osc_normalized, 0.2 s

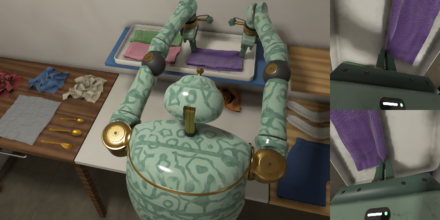R 640 -127 380, 6 14 -99, 100 -1 6, 5. L 641 90 378, 6 -15 -99, -100 -1 -6, 4. Base. Camera -475 -90 1217, 64 19 -74, 24 -97 -4

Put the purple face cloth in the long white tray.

[0.007, 0.002, -0.006, 0.004, -0.004, -0.002, 1.00, 0.006, 0.002, -0.009, 0.000, -0.006, 0.000, 1.00, 0.000, 0.000, 0.000]
